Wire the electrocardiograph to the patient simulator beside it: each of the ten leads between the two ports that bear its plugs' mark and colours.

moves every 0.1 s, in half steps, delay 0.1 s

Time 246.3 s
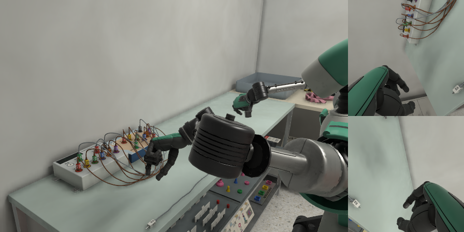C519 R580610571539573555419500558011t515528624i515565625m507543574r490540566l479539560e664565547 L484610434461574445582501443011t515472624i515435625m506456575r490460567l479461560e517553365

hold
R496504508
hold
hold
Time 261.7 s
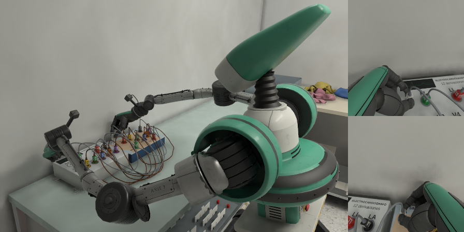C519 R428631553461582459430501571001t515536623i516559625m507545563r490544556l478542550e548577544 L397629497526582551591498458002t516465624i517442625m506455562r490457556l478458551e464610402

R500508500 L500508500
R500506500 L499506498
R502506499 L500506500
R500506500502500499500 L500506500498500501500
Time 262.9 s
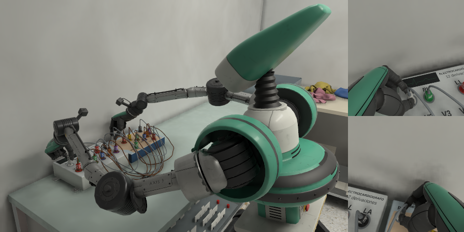C519 R428634553474593473429501571001t515536623i516559625m507545563r490544556l478542550e542575539 L397630497518592534591498458002t517465624i517442625m506455562r490457556l478458551e463607406

Lt500488496
hold
hold
hold
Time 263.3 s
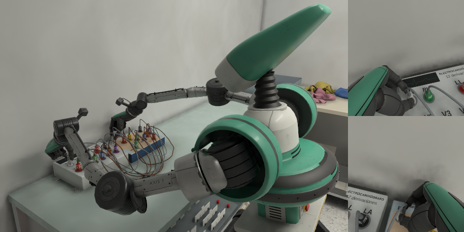C519 R428634553474593473429501571001t515536623i516559625m507545563r490544556l478542550e542574539 L397630497518592534591498458002t517465624i517442625m506455562r490457556l478458551e463606406

hold
hold
hold
hold
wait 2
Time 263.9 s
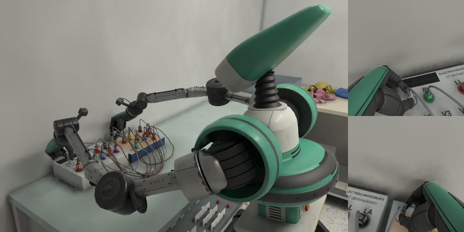C519 R428634553474593473429501571001t515536623i516559625m507545563r490544556l478542550e542574539 L397630497518592534591498458002t517465624i517442625m506455562r490457556l478458551e463606406

hold
hold
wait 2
Rt502517494i503483494m500500501r500499500l500500501 Lt500481493i502518493m500501501r500501501l501501501
Rt503527488i505474487 Lt502471487i505527487
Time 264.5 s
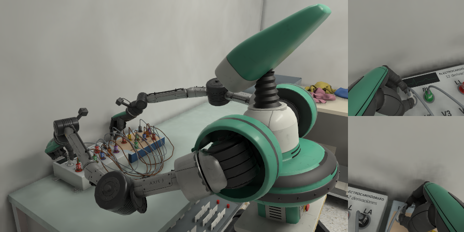C519 R428634553474593473429501571001t515536623i516559625m507545563r490543556l478542551e542574539 L397630497518592534591498458001t516465624i516442625m506455563r490457556l478458551e463606406

R499502498t504529487i505472486 L499504498t503469485i506529485m500500501
R499506498 L499508498r499499500
R499510498m500500499 L500512497t503470486m500499500l500499500
R500514500r500501499l501500500 L502516499i506530485
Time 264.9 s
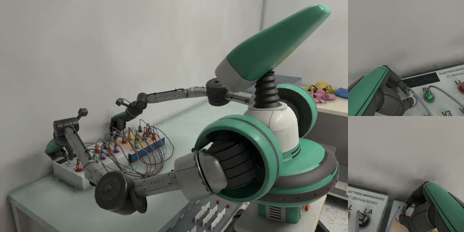C519 R428634552474593473429501571000t515536623i516558624m507545563r490543556l478542551e542575539 L397631497518592534591498458000t516463624i516442625m506455563r490457557l478459551e463607406

R498518501 L500520500497500500500r500500499
R498514501
hold
hold
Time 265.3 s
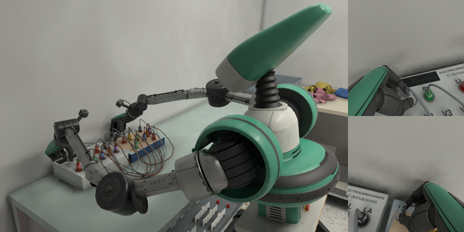C519 R428635552474593473429501571000t515536623i516558624m507545563r490543556l478542551e541576538 L397632497517593534591498458000t516464624i516442625m506455563r490457556l478458551e463607406

hold
hold
hold
hold
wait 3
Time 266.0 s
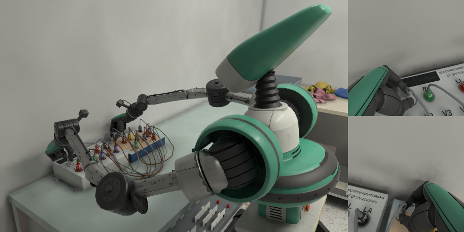C519 R428635552474593473429501571000t516537623i516558624m507545563r490543556l478542551e541576538 L397632497517593534591498458000t516464624i516442625m506455563r490457556l478458551e463607406

hold
hold
hold
hold
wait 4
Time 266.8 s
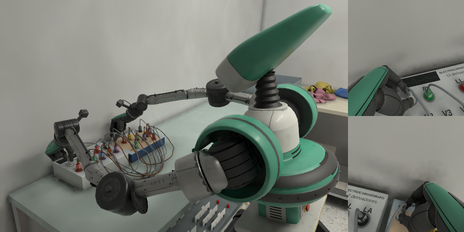C519 R428635552474593473429501571000t516537623i516558624m507545563r490543556l478542551e541576539 L397632497517593534591498458000t516464624i516442625m506455563r490457556l478458551e463607406

Lt502470486i506530484
hold
hold
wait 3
R496508501
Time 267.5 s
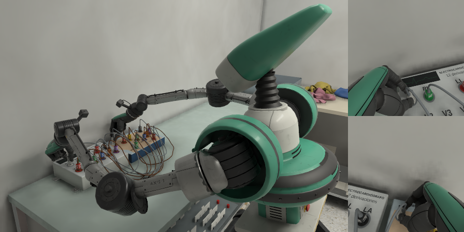C519 R428635552474593473429501571000t516537623i516558624m507545563r490543556l478542551e541576539 L397632497517593534591498458000t516464624i516442625m506455563r490457556l478458551e463607406

hold
hold
R498510501
R498514501
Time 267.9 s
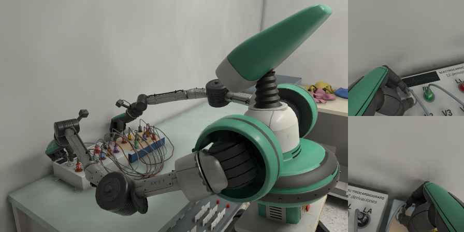C519 R428636553474593473429501571000t517537623i516558624m507545563r490543556l478542551e541576538 L397632497517593534591498458000t516464624i516442625m506455563r490457556l478458551e463607406

R497516500
R497518500t501528487e494500495
hold
hold
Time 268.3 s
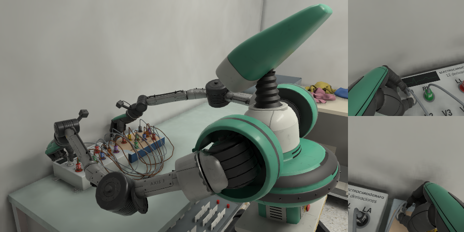C519 R428637553474593473429501571000t516537623i516558624m507545563r490543556l478542551e541576538 L397632497517593534591498458000t516464624i516442625m506455563r490457556l478458551e463607406

Rt503529487i505472486
hold
hold
hold
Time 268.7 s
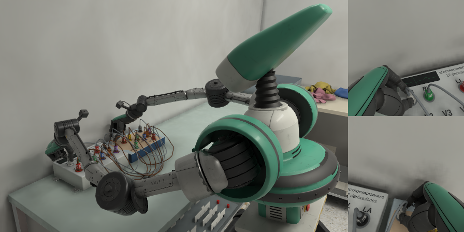C519 R428637553474593473429501571000t515537623i517558624m507545563r490543556l478542551e541576538 L397632497517593534591498458000t516464624i516442625m506455563r490457556l478458551e463607406

hold
Lt501470486
hold
hold
hold
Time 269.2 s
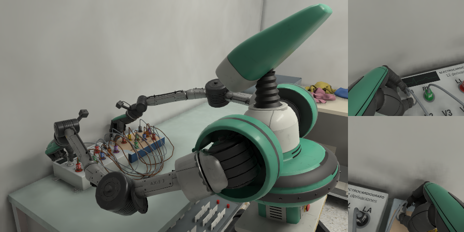C519 R428637553474593473429501571000t515537623i517558624m507545563r490543556l478542551e541576538 L398632497517593534591498458000t515464624i516442625m506455563r490457556l478458551e463607406

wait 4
R498508501
hold
Rt505534483i506468482 Lt503466483i507534481
Rt505535482i506467481 Lt503465482i507535480
R498508501 L499514498i507535479
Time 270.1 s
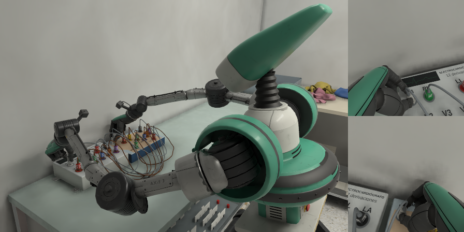C519 R428637553474593473429501571000t515537623i516558624m507545563r490543556l478542551e541576538 L398632497517593534591498458000t515464624i516442625m506455563r490457556l478458551e463607406

R498510501
R498512501 L499518498
R500516500 L499522498
R500520500 L499526498
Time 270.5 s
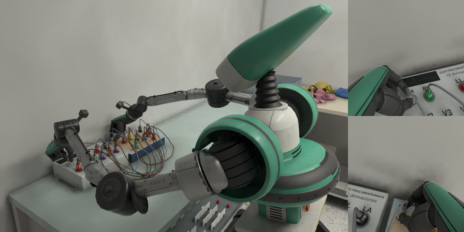C519 R428637553474593473429501571000t515537623i516558624m507545563r490543556l478542551e541576538 L398632497517593534591499458000t515464624i517443625m506455563r490457556l478458551e463607406

R498524501 L499530498
R498528501 L499534498
R500530500 L499538498
R497526500 L499538498t505464481i506534480m500500499
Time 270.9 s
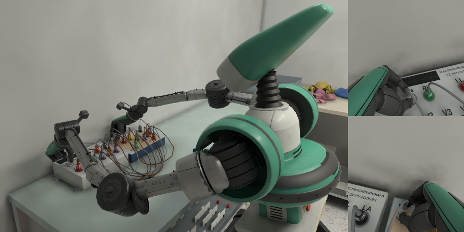C519 R428639553473592473429500571000t515537623i516558624m507545563r490543556l478542551e541577538 L398632497517592535591499458000t515464624i517443625m506455563r490457556l478458551e464608406

R498524501 L499538498
hold
hold
R498514501
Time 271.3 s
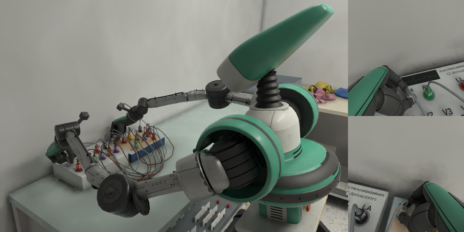C519 R428639553473592473429500571000t516537623i516558624m507545563r490543556l478542551e541577538 L398633497517592535591500458000t515463624i517443625m506455562r490457556l478458551e464608406

R498506501t504534483
R498506501t503525488i505475488m499500502r500499502l500499501
R498506501t501507497i501493497m499499507r500498506l501498505
Rt500493501i499506501m500497508
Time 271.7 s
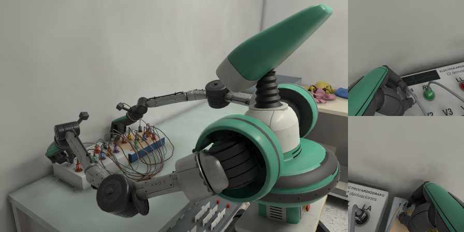C519 R428639553474593473429501571000t515536623i516558624m506544565r490542558l478541553e541577538 L398633497517592535591499458000t516463624i517443625m506455562r490457556l478458551e464608405

R498506501t500491501i499507501m500499508r500499504l501498507
Rt500491501i499507501r500500502
Rm500501504r500500502l500500503
R496502501t500498500r500500502
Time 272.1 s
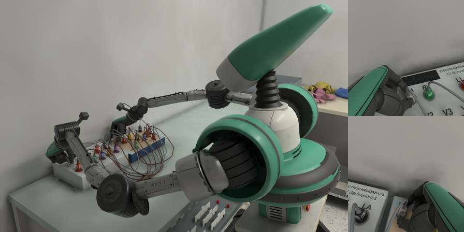C519 R428639553474593473429501571011t515528624i515566625m506543573r490541563l479539559e541577538 L398633497517592534591499458000t516463624i517443625m506455562r490457556l478458551e464608406

Rr500500502
Rt500501500
R496502501i500499500r500499501
R496500501r500499501
hold
R497494502i500499500
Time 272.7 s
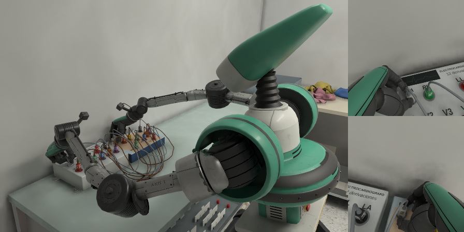C519 R428639552474593473429501571011t515528624i515566625m507543574r490541565l479539559e541577538 L398633497517592534591499458000t516464624i517443625m506455562r490457556l478458551e464608406

R498488501r500500501
R498470501
R497458500
R497450502
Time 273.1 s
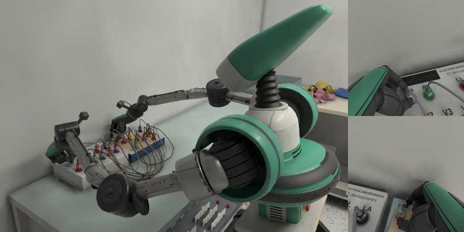C519 R428634553474593473429501571011t515528624i515565625m507543574r490540566l479539559e542574539 L398633497517592534591499458000t516464624i517443625m506455562r490457556l478458551e464608406

R497454502
R497464502
R497476502
hold
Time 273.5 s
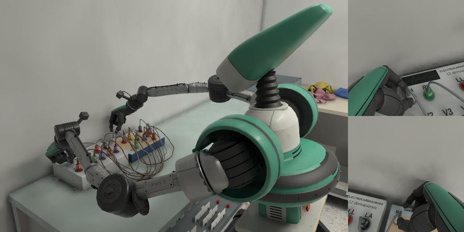C519 R429625553474593473429501571011t515528624i515565625m507543574r490540566l479539559e543570539 L398633497517592534591499458000t516464624i517443625m506455562r490457556l478458551e464608406

hold
R496504501
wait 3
R494504502
R491506501
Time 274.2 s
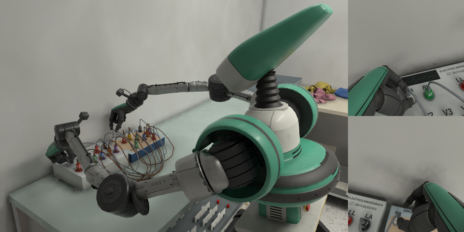C519 R429624553474593473429501571011t515528624i515565625m507543574r490540566l479539559e543570539 L398633497517592534591499458000t516464624i517443625m506455562r490457556l478458551e464608406

hold
hold
hold
L500518497
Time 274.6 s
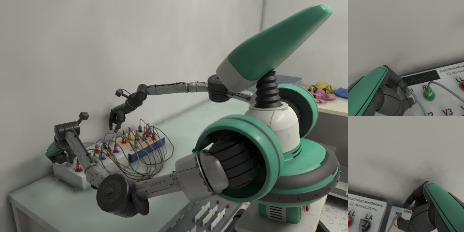C519 R428624553474593473429501571011t515528624i515565625m507543574r490540566l479539559e542571539 L398633497517592534591499458000t516464624i517443625m506455562r490457556l478458551e464608406

L500508497t503472488i504527487
L499506498t501490497i501510497
Lt500501500i500499500
L500506497t500501500
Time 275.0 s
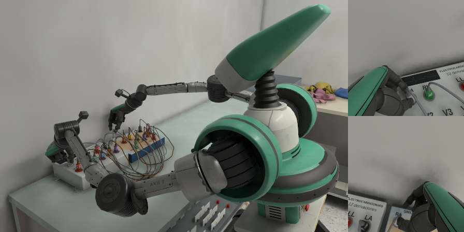C519 R427625553474593473429501571011t515528624i515565625m507543574r490540566l479539559e542571539 L397633497517593533591498458002t516465624i517442625m506455562r490457556l478458551e464608406

Lt500501500i500498500
Lt500502500i500499500
Lt500506500i500496500m500500502r500501501l500501501
Lt500507500i499494500m500503504r500500503
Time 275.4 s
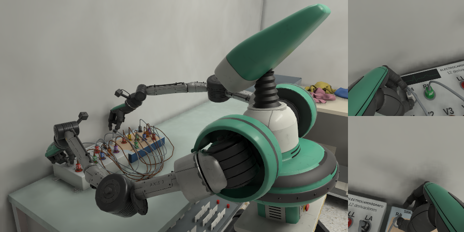C519 R427625553474593473429501571011t515528624i515565625m507543574r490540566l479539559e542571539 L397634497518593533591497458005t516467624i517439625m506455562r490457556l478458551e464608406

Lt500504500m500501505r500501504l500502503
Li499498500m500500506r500503504l501502506
Lm500500503r500502506
Li499501500m500502504
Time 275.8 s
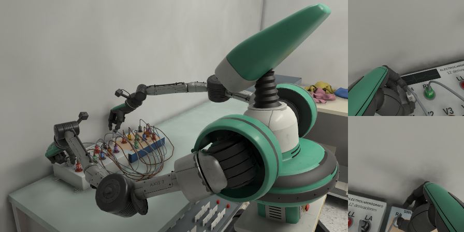C519 R427625553474593473429501571011t515528624i515565625m507543574r490540566l479539559e542571539 L397634497518593533591498458012t516472624i516434625m506456569r490460562l478461557e464608406

L500498500m500501504r500500504
Lm500500505l500500502
R500498500 L500496500r500500502
R501488502 L500488497
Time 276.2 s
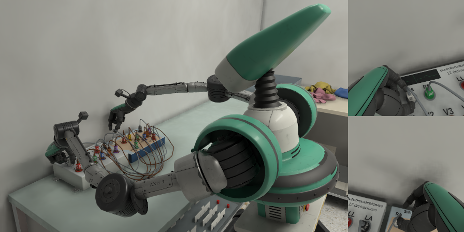C519 R427625553474593473429501571011t515528624i515565625m507543574r490540566l479539559e542571539 L397634497518593533591498458011t516472624i515434625m506457574r490460566l478461559e464608406

R505474504e504480502 L498474494
R510448508 L496448488l501500500
R520430508 L498428480
R548426503502498499500 L509420457498504501500
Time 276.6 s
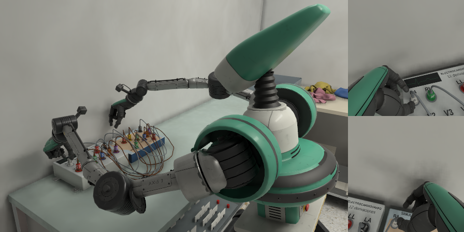C519 R429615554474593473429501571011t515528624i515565625m507543574r490540566l479539559e545565540 L397624494518593533591498458011t516472624i515434625m506457574r490460566l479461560e462605405

R581436494503494498500 L525426431497506502500e490488436
R608452487505492497500 L539438409495508503500
R622464483504490495500e617462548 L546448399495510503500e497500443
R627472479504488495500e621470540 L550452394495512503500e510498403
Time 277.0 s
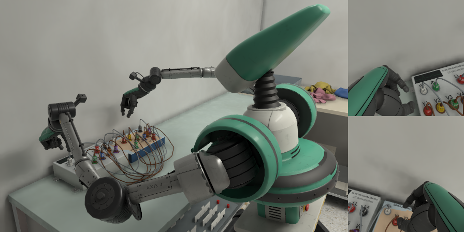C519 R449605553477594475426500567011t515528624i515565625m507543574r490540566l479539559e565556551 L403611478517594529589499454011t516472624i515434625m506457574r490460566l479461560e461604391

R627474479504488495500e621482530 L550454394496512505500e512484392
R629478478505490494500e619500524 L551458391493510505500
R627470479505490494500e620502514 L551452396495510503500
R625474480503488493500 L551456398494512502500
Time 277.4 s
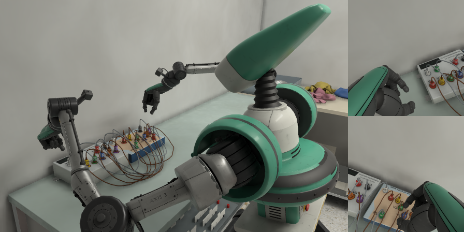C519 R472600550480595478422499563011t515528624i515565625m507543574r490540566l479539559e584554555 L412603458515595526586501449011t516472624i515434625m506457574r490460566l479461560e464602374

R615476480503488493500 L545458405494512502500
R587482485504492495500 L534468427496508501500
R556488490502494496500 L523480452496506501500
R527496496 L511492478
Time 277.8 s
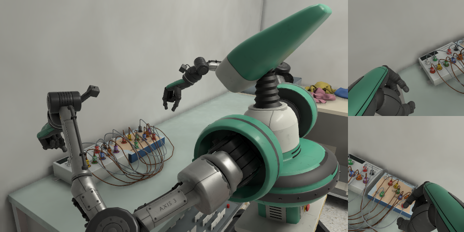C519 R494595546484597479418499558011t515528624i515565625m507543574r490540566l479539559e606559556 L421595440514597522582501443011t516472624i515434625m506457574r490460566l479461560e470596355

hold
hold
hold
hold
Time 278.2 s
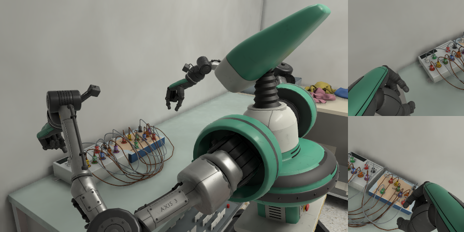C519 R495595546485597479418500557011t515528624i515565625m507543574r490540566l479539559e607559556 L421595439515597521582500442011t516472624i515434625m506457574r490460566l479461560e471595355

hold
R503498500
R504496499
hold
hold
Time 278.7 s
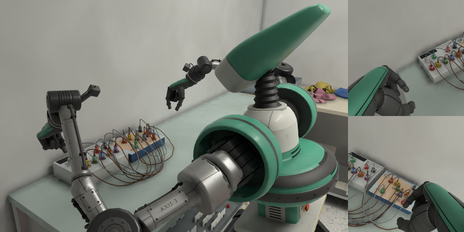C519 R496594546485597479418500557011t515528624i515565625m507543574r490540566l479539559e608559555 L421595439515597521582500442011t516472624i515434625m506457574r490460566l479461560e471595355

hold
hold
hold
hold
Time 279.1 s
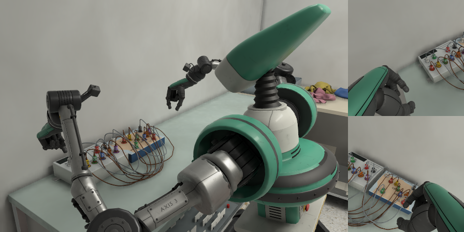C519 R496594546485597479418500557011t515528624i515565625m507543574r490540566l479539559e608559555 L421595439515597521582500442011t516472624i515434625m506457574r490460566l479461560e471595355

hold
hold
hold
hold
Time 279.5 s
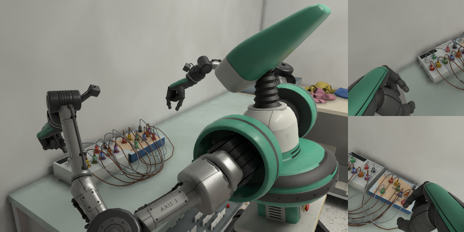C519 R496594546485597479418500557011t515528624i515565625m507543574r490540566l479539559e608559555 L421595439515597521582500442011t516472624i515434625m506457574r490460566l479461560e471595355

done
